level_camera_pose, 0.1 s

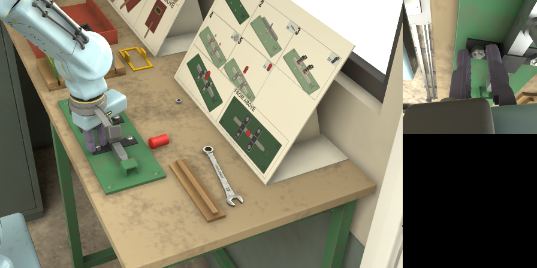R -195 719 924, 0 100 1, 66 -1 75, 17. Camera 1667, 1 60 80, 100 -2 0
R451680481500600501566499575017

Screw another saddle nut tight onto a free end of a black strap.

R452681481500600501559499580000
